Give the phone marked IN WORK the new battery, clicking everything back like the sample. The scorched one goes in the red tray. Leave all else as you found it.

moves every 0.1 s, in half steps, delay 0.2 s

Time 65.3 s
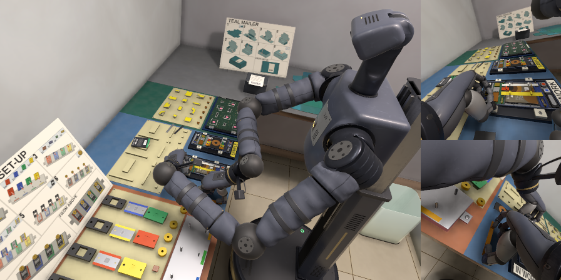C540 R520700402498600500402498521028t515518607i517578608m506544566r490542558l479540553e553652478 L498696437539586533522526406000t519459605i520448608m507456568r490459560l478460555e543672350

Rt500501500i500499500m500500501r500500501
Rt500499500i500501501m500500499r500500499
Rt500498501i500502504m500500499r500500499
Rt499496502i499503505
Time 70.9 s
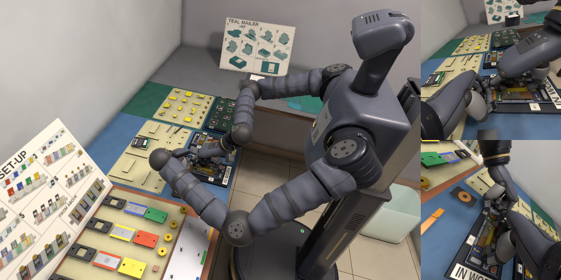C540 R516697435501600500403501524030t516516607i516578607m506544571r490540564l478540558e557650509 L500697436544589509511505401000t518459604i520449606m507455563r490457556l478458551e536666355

R500498500 Lt503483489i504516488m500500498r500499498l500500499
R500496500501500502500r500500499l501500499 Lt502487492i503513491m500499497l500499498
R500496500501500502500t501505499i500495499 Lt501492495i502509494r500499498
R500496500i500495499 Lt500497498i501504498m500499498r500499498l500499498
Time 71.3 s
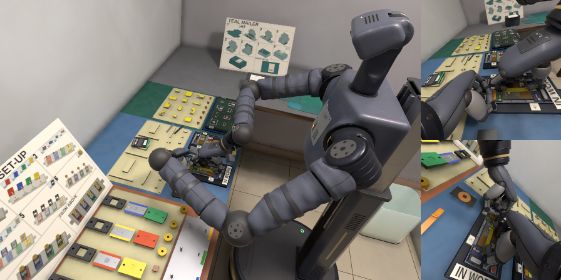C540 R516696435500600500403500524029t516517607i516578608m506544571r490540564l478540558e557650509 L500697436544589509511505401000t518459604i519449607m507454561r490457555l478458550e536666355

R498496501499500503500 Lt500502500i501500500l500499499
R498496501t501505498i501494498m500500499 Lt500502501i501499501m500501503r500501502l501501502
R500496500501500502500 Lt500498499i501502498m499502505r500502504l501502504
R500494500502500503500t500507498i501493498m500500499r500501499l500500499 Lt501490495i502511493m499502506r500502505l501502504
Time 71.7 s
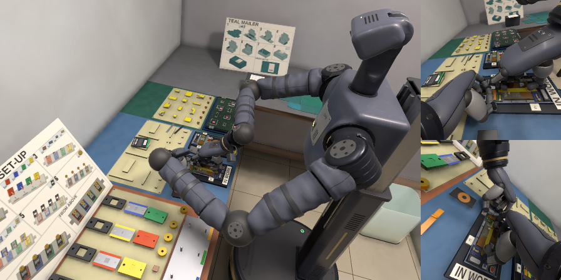C540 R516696436498600500403498524029t517517607i516577608m506544571r490540563l479540557e557650509 L499697436544589509511505401000t518460604i520448607m507454560r490456554l478457549e536666355

R499492498 Lt502482489i503517487m500501503r500500502
R499492498499500503500t500508497i501491497m500500499 Li504518487m501500500r500499500l501500500
R497494502t501510498i501494499m500500499r500500499l500500499 Lt503481488m500499498r499499498l500499499
R498498501501500502500t501507499i501495499m500500499
